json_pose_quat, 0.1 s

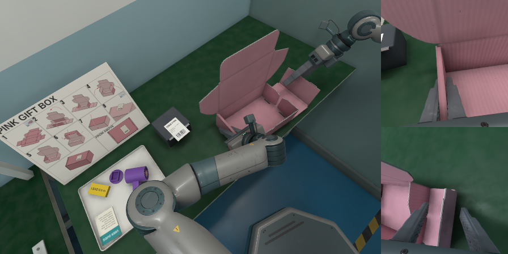R 701 -219 827, 18 50 -84, 12 -86 -49, 66. L 659 121 779, 74 10 -66, 14 -99 0, 9. Base. Camera 373 322 1441, 48 -11 -87, -42 -90 -12
{"right": {"position": [0.701, -0.219, 0.827], "rotation": [0.258, -0.960, -0.036, -0.106], "gripper": 0.066}, "left": {"position": [0.659, 0.121, 0.779], "rotation": [0.029, -0.910, -0.064, -0.408], "gripper": 0.009}, "base": [0.000, 0.000, 0.000]}

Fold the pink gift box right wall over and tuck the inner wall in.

{"right": {"position": [0.701, -0.215, 0.791], "rotation": [0.283, -0.953, -0.033, -0.105]}, "left": {"position": [0.661, 0.122, 0.776], "rotation": [0.031, -0.904, -0.068, -0.421], "gripper": 0.008}}
